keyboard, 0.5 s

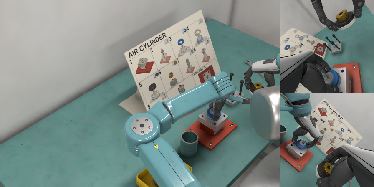R 398 833 977, 0 100 0, -70 0 72, 42, tips 15 18 124, 24 75 126, 7 75 125. L 261 908 949, 0 100 0, -8 0 -100, 44, tips 15 -15 124, 21 -74 125, 4 -74 125. Base. Camera 1005, 0 66 75, 100 0 0

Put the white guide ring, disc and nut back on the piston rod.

R> a9 w5 q1 x15 L> r31 z13 thumb 0 6 0 index 0 -11 0 middle 0 -10 0
